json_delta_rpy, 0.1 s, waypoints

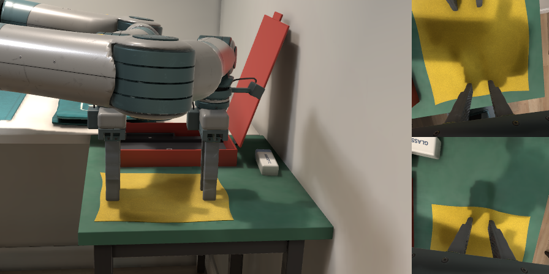R 573 -211 813, 0 0 -100, -15 -99 0, 37. L 394 -186 814, 0 0 -100, -14 -99 0, 37. Base. Camera 279 -1252 1255, 25 92 -30, 97 -25 4

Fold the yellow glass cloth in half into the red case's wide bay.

{"right": {"position": {"x": 0.2, "y": -0.3, "z": -3.2}, "rotation": {"roll": -0.1, "pitch": 0.1, "yaw": 0.6}, "grip": 0.31}, "left": {"position": {"x": -0.1, "y": 0.3, "z": -3.0}, "rotation": {"roll": 0.0, "pitch": -0.2, "yaw": 0.0}}, "base": {"forward": 0.0, "left": -0.5, "turn_left": 0.0}}
